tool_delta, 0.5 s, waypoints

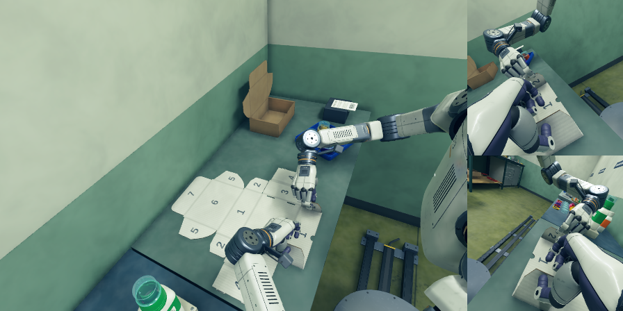R 198 721 568, 12 92 -38, -44 -29 -85, 13, tips 16 27 107, 18 67 107, 6 43 75, -10 40 66, -21 39 60. L 115 720 432, 40 91 7, -53 30 -79, 19, tips 12 -22 106, 17 -67 108, 6 -44 74, -10 -40 66, -21 -39 59. Base. Camera 1564, -6 64 76, 100 9 0

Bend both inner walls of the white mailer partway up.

R480418451512473515501t501500500i500500501m500500500r500500500l500500500 L487582452488472481496t505496500i500500500m500500500r500500500l500500501 B500500500
